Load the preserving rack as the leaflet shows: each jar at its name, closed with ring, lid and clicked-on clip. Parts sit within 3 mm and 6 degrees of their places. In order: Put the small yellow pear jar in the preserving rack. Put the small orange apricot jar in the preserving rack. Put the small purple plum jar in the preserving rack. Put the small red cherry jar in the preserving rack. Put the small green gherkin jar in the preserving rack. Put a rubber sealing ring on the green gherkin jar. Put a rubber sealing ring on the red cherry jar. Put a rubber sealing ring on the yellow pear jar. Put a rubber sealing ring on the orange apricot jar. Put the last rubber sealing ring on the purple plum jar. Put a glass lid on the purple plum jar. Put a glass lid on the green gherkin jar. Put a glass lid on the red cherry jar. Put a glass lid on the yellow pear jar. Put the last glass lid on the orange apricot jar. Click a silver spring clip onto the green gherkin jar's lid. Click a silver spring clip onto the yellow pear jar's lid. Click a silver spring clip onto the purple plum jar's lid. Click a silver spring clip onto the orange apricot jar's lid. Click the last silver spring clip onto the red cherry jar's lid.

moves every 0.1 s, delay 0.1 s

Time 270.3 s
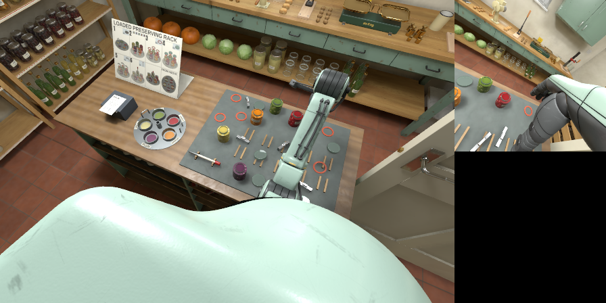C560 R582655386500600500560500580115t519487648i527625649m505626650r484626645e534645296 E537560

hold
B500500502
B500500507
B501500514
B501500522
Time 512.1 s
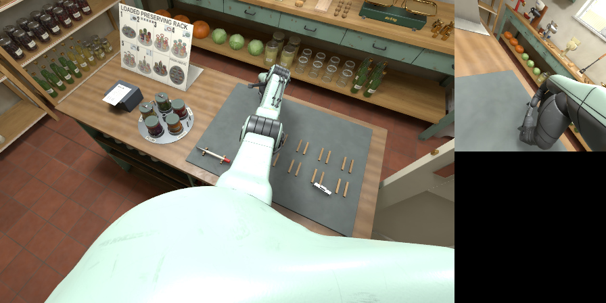C560 R542691442500600502500498600012t522534628i523578630m508552589r487548580e522615331 E483560

Ri501496500
Rt500500499i500499500
Rt500505498i500497498m500500498r500500498
Rt501510497i501494497m500500496r500500496
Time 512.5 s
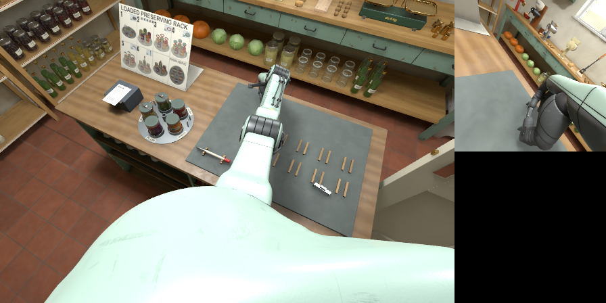C560 R542691442500600502500498600011t522533628i524574630m508552589r487548580e522615331 E483560

Rt501509497i501492496
Rt501509497i502491496m500500496r500500496
Ri501490496m500500496r500500497
Rm500500496r500500497
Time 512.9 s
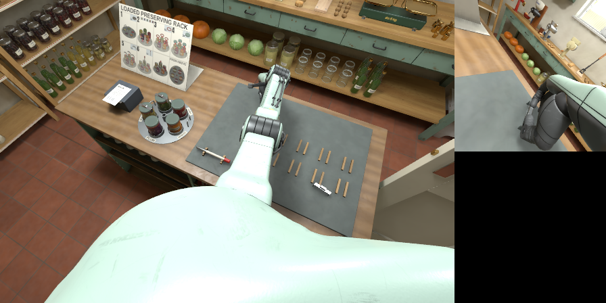C560 R542691442500600502500498600008t523536628i524574630m508552585r487548575e522615331 E483560

Rt500509497m500500496r500501497
Rm500500496r500501497
R500499499
R496492498500499500500m500501497r500501497
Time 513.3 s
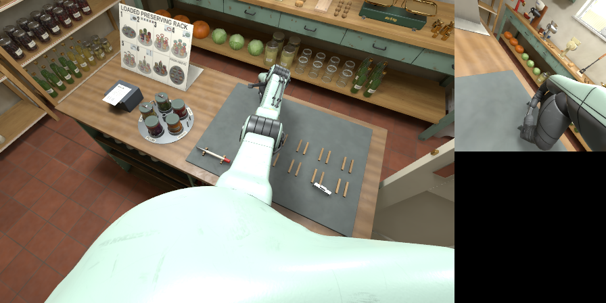C560 R542691442500600502500498600008t523536628i524574630m508552580r487549571e522615331 E483560

R491486496500497500500
R478488491500494500500
R466493486500491500500i502490495m500501498r500502499
R456496483500489500500
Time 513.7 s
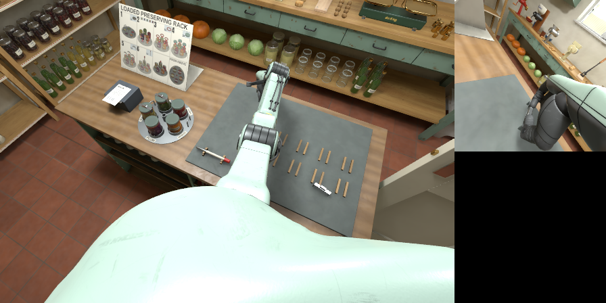C560 R538687440500600502495498600008t522536628i524574630m508553577r487550568e520622327 E483560

R450496481500488500500
R449495479499487501500
R449493479499487501500
R449490480499487501500
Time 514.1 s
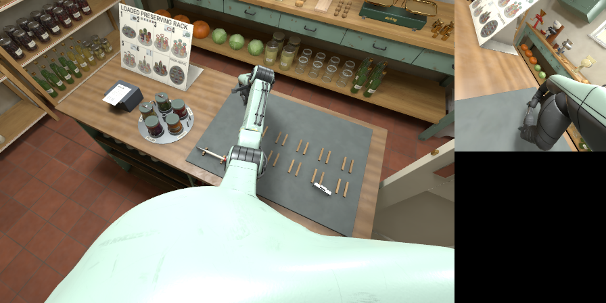C560 R518685432500600502478498597009t522536628i524574630m508554575r487552568e511634318 E483560

R449489480499487501500
R449487480500486500500
R449486480500486500500
R450486480499487501500
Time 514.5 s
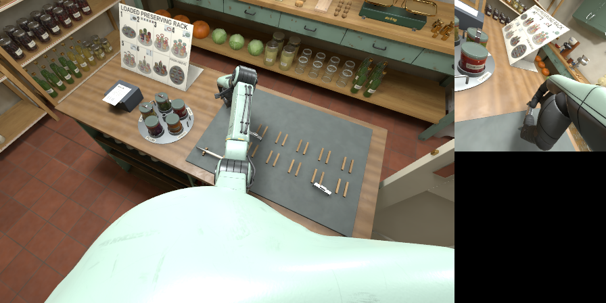C560 R495679423500600503459497591009t522536628i524574630m508554575r487552568e503640312 E483560

R450486480499487501500
R450486480499487501500
R450485481499487501500
R449486481499487501500
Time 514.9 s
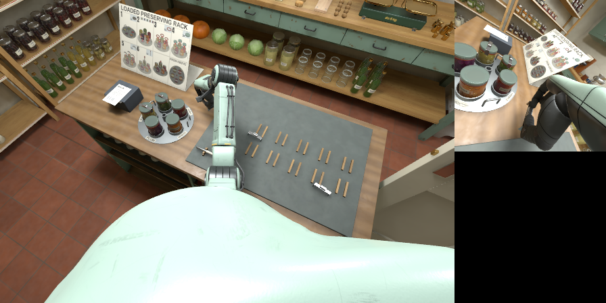C560 R474673414499600503442497582009t522536628i524574630m508554575r487552568e496643309 E483560

R449487480500487500500
R449489480500487500500
R449491480499487501500
R449493480499487501500
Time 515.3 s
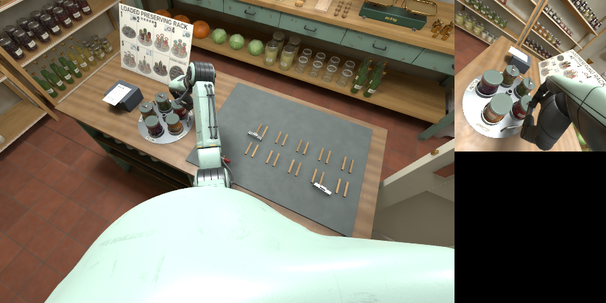C560 R451668405499600503427497569009t522536628i524574630m508554575r487552568e488643307 E483560

R449494479500487501500
R453497481500488501500
R459501483500490500500
R471507488500492500500
